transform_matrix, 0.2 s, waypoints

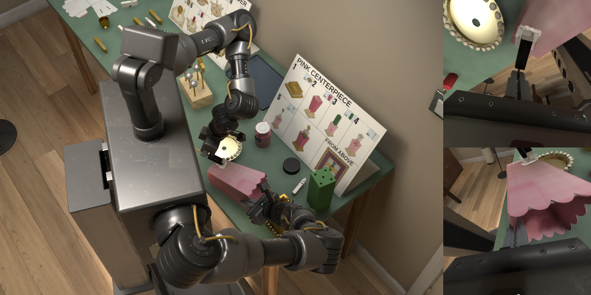R 280 124 46, -48 67 -56, 82 58 0, 2. L 188 307 121, -36 13 -92, -48 -87 7, 3. Base. Camera 91 -679 1565, 9 56 -82, 97 -24 -6
right matrix: -0.325 0.817 -0.477 0.280 0.461 0.577 0.674 0.124 0.826 -0.001 -0.564 0.046; gripper: 0.002
left matrix: 0.797 -0.482 -0.363 0.188 -0.470 -0.873 0.126 0.307 -0.378 0.070 -0.923 0.121; gripper: 0.003
base: 0.000 0.000 0.000

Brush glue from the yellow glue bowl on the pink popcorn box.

right matrix: -0.324 0.817 -0.478 0.280 0.461 0.577 0.674 0.124 0.826 -0.002 -0.564 0.045; gripper: 0.000
left matrix: 0.797 -0.481 -0.364 0.194 -0.469 -0.874 0.126 0.301 -0.379 0.070 -0.923 0.123; gripper: 0.000
